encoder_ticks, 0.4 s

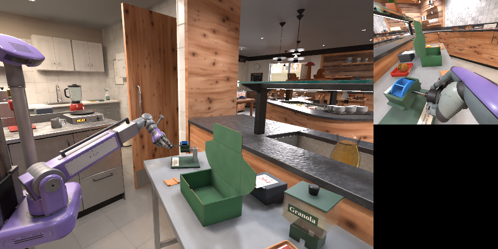R joints -31 106 109 -56 -105 137, 641 139 117, 64 -21 -74, -31 -95 0, 26, tips 15 23 122, 23 65 123, 6 64 123, -8 28 65, -17 31 56. Torso joints 391. Base. Camera 343 -913 482, 35 91 -21, 93 -36 -1
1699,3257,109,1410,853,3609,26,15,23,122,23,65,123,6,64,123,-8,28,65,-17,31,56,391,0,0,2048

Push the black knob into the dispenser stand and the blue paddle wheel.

1722,3252,127,1414,875,3601,11,17,47,114,22,51,120,5,54,119,-8,28,64,-16,31,58,391,0,0,2048
